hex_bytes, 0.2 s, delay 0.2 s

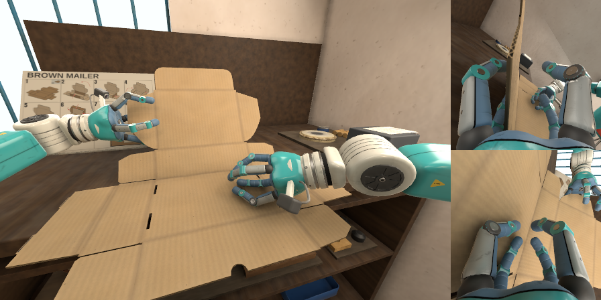R 26 175 291, -85 36 38, 5 -67 74, 26, tips 0 -20 123, 19 0 123, 0 19 123, -16 0 122. L -173 63 394, 94 -11 31, -7 -99 -15, 64, tips 0 39 123, 40 0 123, 0 -38 123, -39 0 123. Base. Head -5 21. Camera 203, 0 35 94, 100 0 0

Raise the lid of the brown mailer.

800800800800800800C748008008008008008008008008007F480080164B8AF7F7838775AD87D48008008008008008008007F47F9800800800800800800800800
